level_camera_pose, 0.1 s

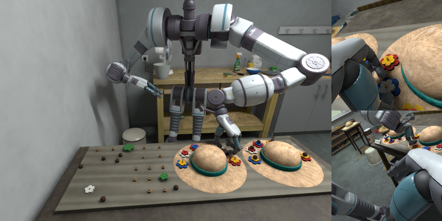R -85 339 1052, 58 62 53, 65 5 -76, 119, tips 21 -14 152, 30 130 154, 6 130 155. L 274 510 661, -10 99 -13, -65 3 76, 20, tips 24 -30 134, 26 -86 135, 9 -54 93. Base. Camera 541, 0 41 91, 100 1 0
R479585513558562553565505424119t500500500i500500500m500500500 L568628415490599487435503576020t500500500i500500500m500500500 B500500500

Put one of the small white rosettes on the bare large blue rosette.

R479585513558562553565504424119 L569628415492599489435504576019m500500499
